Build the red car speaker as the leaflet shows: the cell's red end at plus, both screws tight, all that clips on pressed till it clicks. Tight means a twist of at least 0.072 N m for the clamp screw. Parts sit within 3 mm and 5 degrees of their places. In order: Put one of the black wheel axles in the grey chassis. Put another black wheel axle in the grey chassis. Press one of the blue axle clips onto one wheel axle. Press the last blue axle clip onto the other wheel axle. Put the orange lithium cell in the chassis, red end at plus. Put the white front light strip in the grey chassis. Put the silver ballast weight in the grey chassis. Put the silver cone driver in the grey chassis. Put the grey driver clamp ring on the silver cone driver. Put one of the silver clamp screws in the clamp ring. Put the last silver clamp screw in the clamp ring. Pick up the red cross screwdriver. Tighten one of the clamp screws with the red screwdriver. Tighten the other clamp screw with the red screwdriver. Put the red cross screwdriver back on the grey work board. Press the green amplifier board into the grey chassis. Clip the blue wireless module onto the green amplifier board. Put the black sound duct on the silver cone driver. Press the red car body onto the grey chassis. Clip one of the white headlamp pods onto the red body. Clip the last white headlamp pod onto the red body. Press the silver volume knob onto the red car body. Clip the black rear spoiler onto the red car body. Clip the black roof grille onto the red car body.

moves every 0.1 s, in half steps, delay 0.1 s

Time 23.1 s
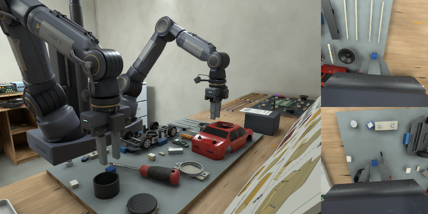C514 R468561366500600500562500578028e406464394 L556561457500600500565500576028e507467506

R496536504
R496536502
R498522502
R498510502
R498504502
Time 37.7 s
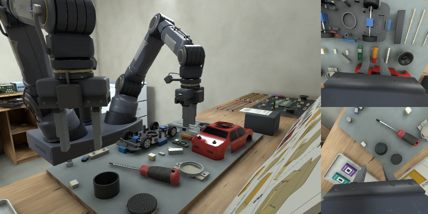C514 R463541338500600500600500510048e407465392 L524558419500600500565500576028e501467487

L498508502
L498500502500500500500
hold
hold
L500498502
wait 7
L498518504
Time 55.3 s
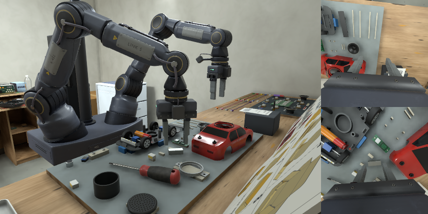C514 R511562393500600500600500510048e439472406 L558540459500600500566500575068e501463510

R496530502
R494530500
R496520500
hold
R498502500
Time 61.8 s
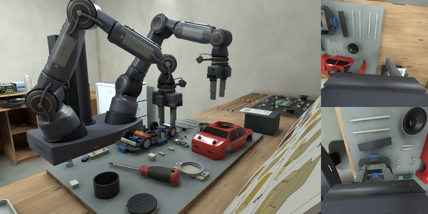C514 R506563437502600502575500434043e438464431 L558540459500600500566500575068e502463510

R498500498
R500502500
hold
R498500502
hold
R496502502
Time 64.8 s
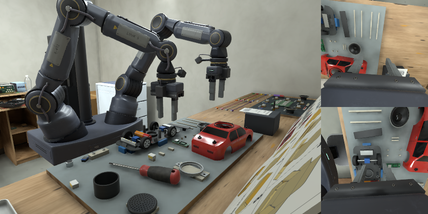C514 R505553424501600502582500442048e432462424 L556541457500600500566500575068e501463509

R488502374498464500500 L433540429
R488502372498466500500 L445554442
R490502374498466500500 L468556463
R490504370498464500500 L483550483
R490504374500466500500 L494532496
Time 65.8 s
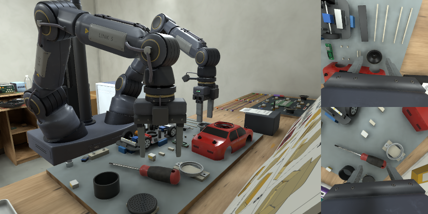C514 R499555356500600501600500504071e433476393 L542558441500600500566500575068e503465500

R496500452500488500500
R499500478
hold
hold
R498498502
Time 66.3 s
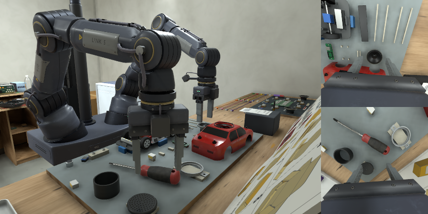C514 R498555344500600501599500515071e435482387 L542558441500600500566500575068e503465500

hold
hold
R500498502
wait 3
L498516500
L498532500
L500532500
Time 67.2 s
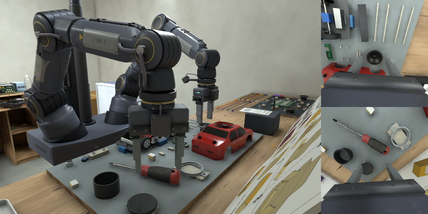C514 R498555344500600500599500515071e435482388 L542560441500600500566500575068e503465499

L500520502
L498510502
hold
L498500500
L498500500500500500460
L498500502500500500460
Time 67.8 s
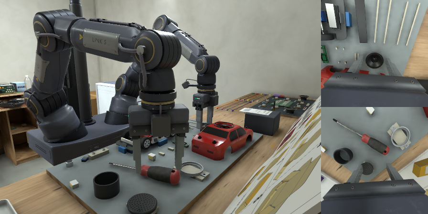C514 R498555344500600500599500515071e435482388 L542565440500600500566500575068e504466498

L500498502500500500460
L500498502500500500460
L498498500500500500490
L498498500500500500490
L498498500500500500490
hold
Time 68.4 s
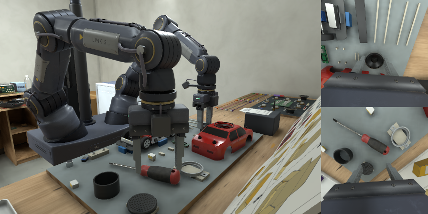C514 R498555344500600500599500515071e435482388 L542565440499600500566500575055e505467497

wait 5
L500474502
L498448502
L492426496
L480418491
L453438480
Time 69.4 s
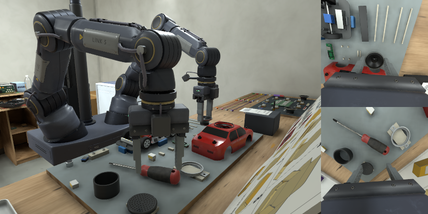C514 R498555344500600500599500515071e435482388 L542555440500600500566500575055e502464500

L425464469
L402488462
L386498457
L380500456
L384498455
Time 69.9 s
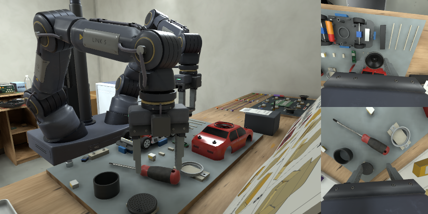C514 R498555344500600501599500515071e435482388 L521547432500600500566500575055e494460500

L392500459
L400508463
L427526473
L455544484
L478548493
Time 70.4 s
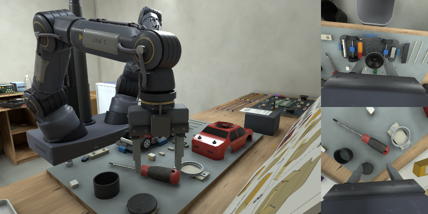C514 R498555344500600501599500515071e435482388 L494549422500600500566500576055e487458493

L494538498
L500520502
hold
L500500504
hold
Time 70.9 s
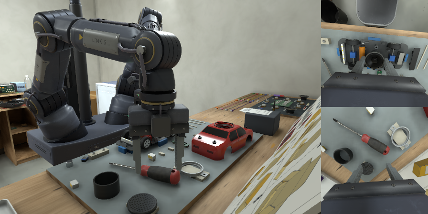C514 R498555344500600501599500515071e435482388 L491557421499600500566500575055e488460489

hold
L500498502
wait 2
L500500502
L500506502
L498508502
L498508502
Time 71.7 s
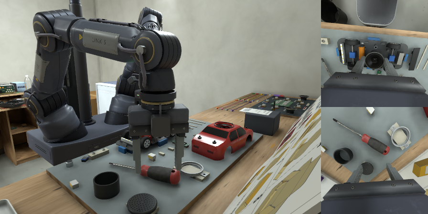C514 R498555344500600501599500515071e435482388 L491558421499600500566500575055e488460489

L498508502
L500508502
L500506500
hold
L498498502
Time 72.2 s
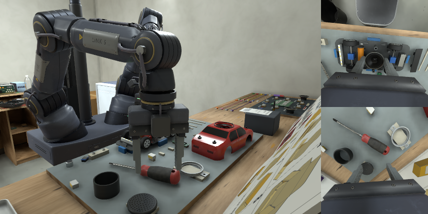C514 R498555344500600501599500515071e435482388 L491561421499600500566500575055e488460488

hold
hold
L500498500
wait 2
L500500502498500500515
L500500502498500500507
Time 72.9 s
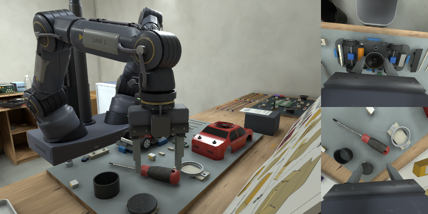C514 R498555344500600501599500515071e435482388 L491561421499600500566500575055e488460488

hold
hold
hold
L500482502
L502456504
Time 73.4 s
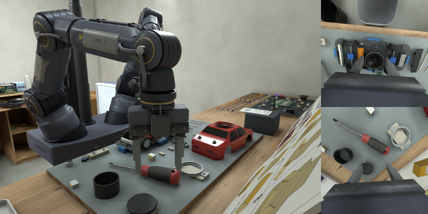C514 R498555344500600501599500515071e435482388 L491560421499600500566501575062e488460488

R509496514 L509434512494500504500
R521492531 L517422521486500511494
R542488552 L532412533479500519500
R559486569 L542404542471500525500
R566488577 L548402548467500528504
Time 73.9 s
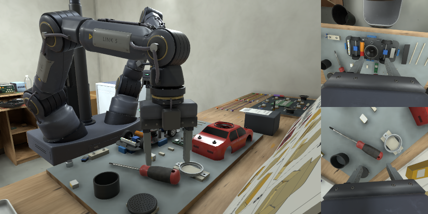C514 R505553352500600501599500515071e437482390 L497541426489599488565516574062e488457503

R561494573 L550400550467500528500
R549512558 L552398548469500527500
R530532539 L552400544469500527500
R513540519 L550404542469502525500
R504536508 L546410542471502525500
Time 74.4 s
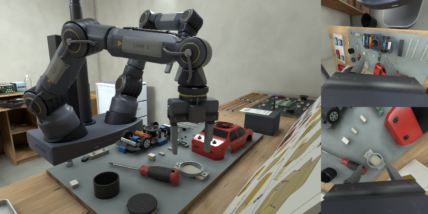C514 R518557366500600500599500515071e447485397 L511513438465584459555554564056e486456524

R498522500 L536428534477500521500
R498510498 L527446527483500517500
L515468515490500508500
L504488506
R496500500
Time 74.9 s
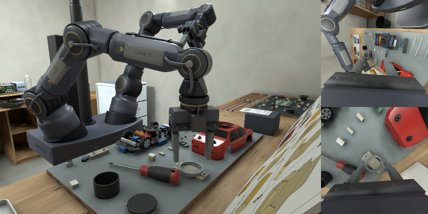C514 R519561367500600500599500515071e448487397 L519499445454571447547571553056e487456527

hold
hold
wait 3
L496500498
hold
hold
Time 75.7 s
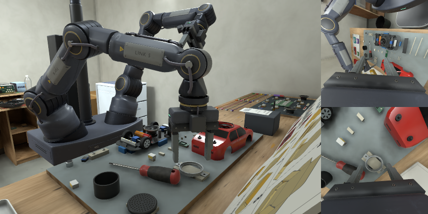C514 R519562367500600500599500515071e448487397 L519499445454571447547571553056e487456527

hold
R498514502
R498530502
R498532500
R498524500
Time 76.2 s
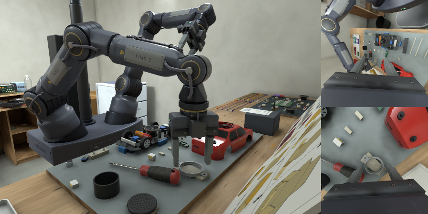C514 R519566367500600500599500515071e449487397 L519499445454571447547571553056e487456527

R498512500
hold
hold
R498498500500500500460
R498498500500500500460
R498498500500500500460
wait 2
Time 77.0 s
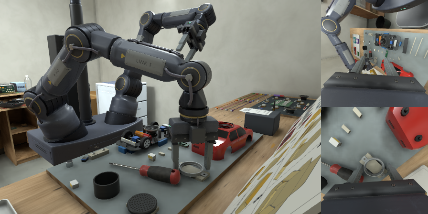C514 R519568367500600500599500515071e449488396 L519499445454571447547571553056e487456527

R498498502500500500460
R498498502500500498490
R498498500500500498490
R498500500500500500490
R498500500
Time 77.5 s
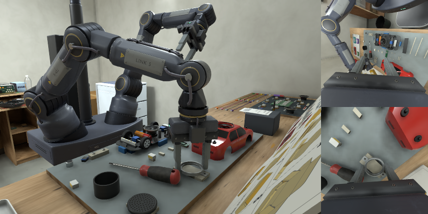C514 R519568367500600500599500515059e449488396 L519499445454571447547571553056e487456527

hold
hold
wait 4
R498474500
R496448502
R493426512
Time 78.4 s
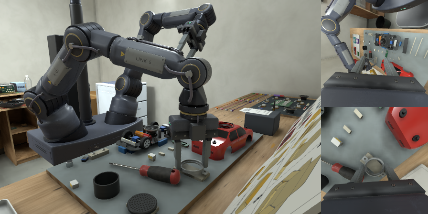C514 R519564367500600500599500515059e449488396 L519499445454571447547571553056e487456527

R483424529
R469440560
R454464586
R445478605
R443482611
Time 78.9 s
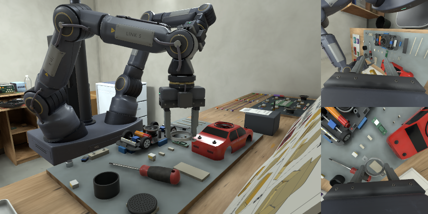C514 R512550382500600500599500515059e440474403 L519499445454571447547571553056e487456527

R443486611
R441488611
R441490607
R447494601502502500500
R457514576
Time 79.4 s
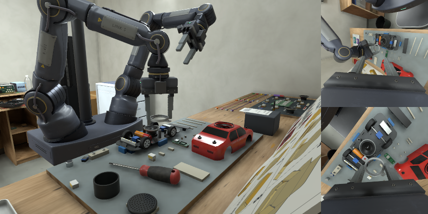C514 R497547411500600500599500515059e425460414 L519499445454571447547571553056e487456527

R468534552
R483542527
R492538510
R496522500
R498506500500500500500
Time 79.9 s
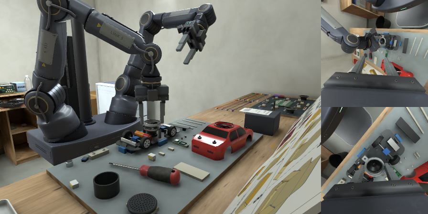C514 R492556421500600501599500514059e423459418 L519499445454571447547571553056e487456527

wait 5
R498500498
hold
hold
hold
R496500500
R496506500e502504492
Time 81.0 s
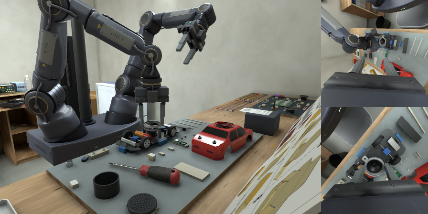C514 R492556421500600501599500514059e423459418 L519499445454571447547571553056e487456527

R498508498
R498508498
R498506500 L498498500
hold
hold
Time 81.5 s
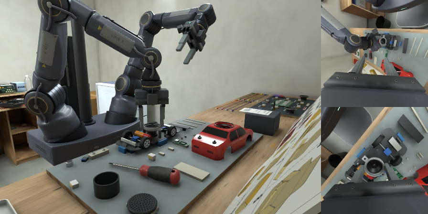C514 R492558421500600501599500514059e424460417 L519499445454571447547571553056e487457527

R498500500
hold
hold
R496500500
hold
hold
R496500500
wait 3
R498500502500500500515
R498500502500500500507
hold
R498500500
hold
hold
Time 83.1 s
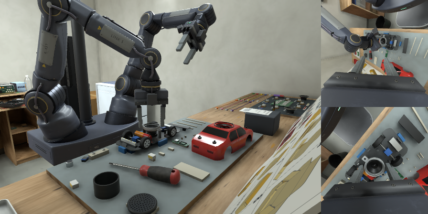C514 R491558421500600501599500514066e424459417 L519499445454571447547571553056e487457527

R496486498
R494466496
R486454491500498500500
R469456477500494500500
R448470460500484500460
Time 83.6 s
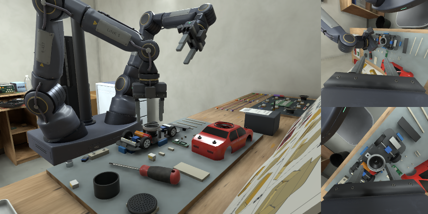C514 R489552420500600501599500515066e420458416 L519499445454571447547571553056e487457527

R427490443500472500460
R415502434500466500460
R407504430500464500500
R411506436498466500460
R417510442498464500471
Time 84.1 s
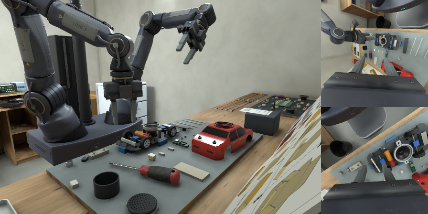C514 R468550404500600501591499541039e401455411 L519499445454571447547571553056e487457527

R436522453500472500500
R454540468
R473548481
R490542492
R498526500
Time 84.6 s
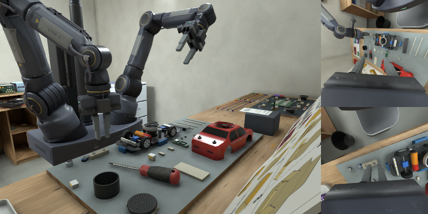C514 R456559394500600501583499555017e392455409 L519499445454571447547571553056e487457527

R498510500498500500500
hold
hold
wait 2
R500514500
R500528500
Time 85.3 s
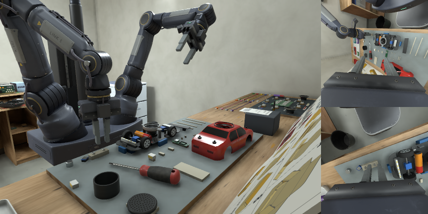C514 R455561394500600500583500555017e394456409 L519499445454571447547571553056e487457527

R498528500
R498518500
R498510502
hold
hold
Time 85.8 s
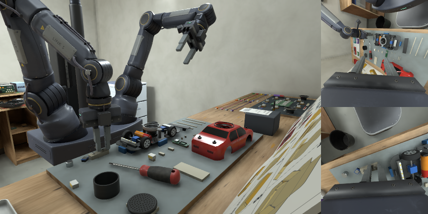C514 R455567394500600500583500555017e398456407 L519499445454571447547571553056e487457527

R500500500500500500483
hold
hold
hold
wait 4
R498474502
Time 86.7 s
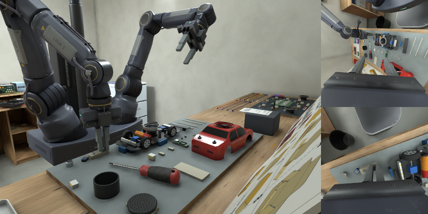C514 R456567394500600500583500555008e398456407 L519499445454571447547571553056e487457527

R498444504
R502422510
R511416518
R532432541500496500500
R553454566500492500500
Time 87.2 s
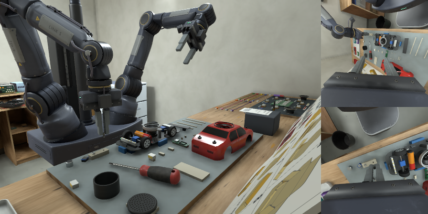C514 R457553396500600500583500555008e390455411 L519499445454571447547571553056e487457527

R568474583502492502500
R576480593502492500500
R576486595500490500500
R572494589500490498500
R555514568500494498500
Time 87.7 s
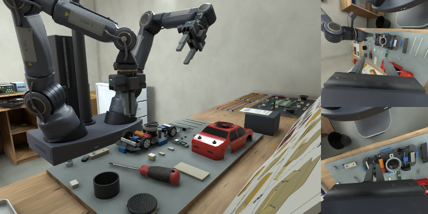C514 R475544417499600500579501561008e403455413 L519499445454571447547570553056e487457527

R534534544
R515540521
R504538508
R500522500
hold
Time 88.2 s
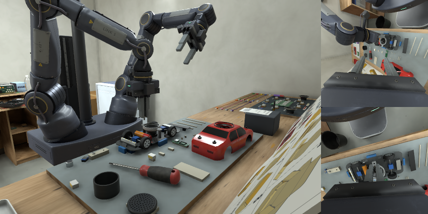C514 R484552428500600500577500563008e416457415 L519499445454571447547571553056e487457527

R496500500
hold
hold
hold
R498502500502500500500
R496504500502500502500
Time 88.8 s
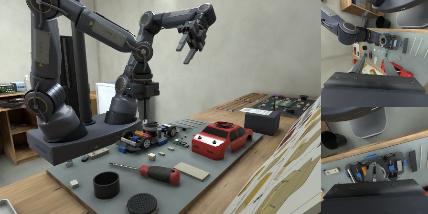C514 R484553428500600500577500563008e416457415 L519499445454571447547571553056e487457527

R494506502502502502500
R496508502
R498508500
R498508500
R498508502
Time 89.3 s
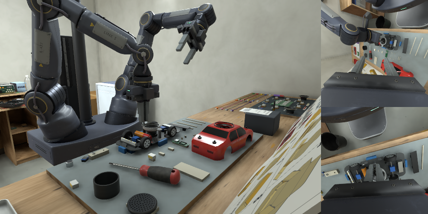C514 R484555428499600501578500563008e417457415 L519499445454571447547571553056e487457527

R498508500
R498506500
hold
hold
R498500500500498500514
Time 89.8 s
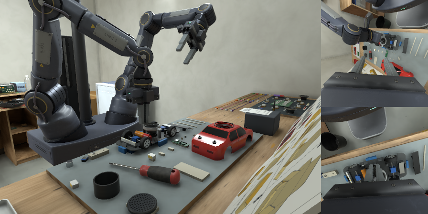C514 R484557428499600501578500563008e418458415 L519499445454571447547571553056e487457527

R498500500500500500505
R498500500500500500500
hold
hold
hold
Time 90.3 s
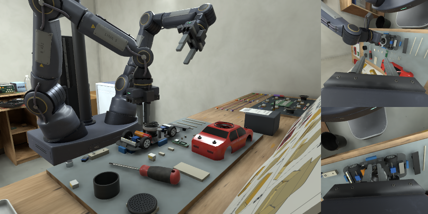C514 R484557428499600501578500563013e418458415 L519499445454571447547571553056e487457527

R498494500
R496474498
R492452492
R477452473
R460466452500500500504
